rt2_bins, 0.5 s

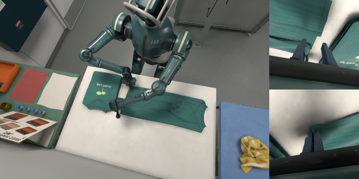R 309 -49 817, 15 18 -97, -21 97 15, 3. L 482 -33 885, -35 -2 -94, 20 -98 -5, 40. Base. Camera 657 221 1886, -30 -20 -93, -43 90 -6

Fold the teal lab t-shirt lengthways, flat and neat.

0 128 128 128 128 128 128 254 147 130 124 139 107 126 173 128 128 128
